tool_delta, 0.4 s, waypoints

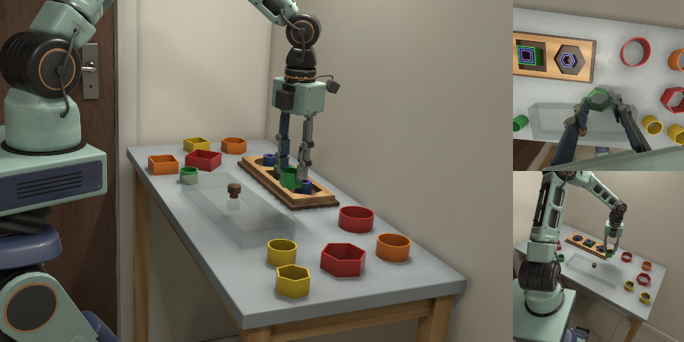R 99 410 1278, 0 100 0, 69 0 -72, 43. Base. Camera 522, 2 31 95, 100 -6 0

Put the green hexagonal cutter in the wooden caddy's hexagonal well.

R596451505501500484497 B500500500
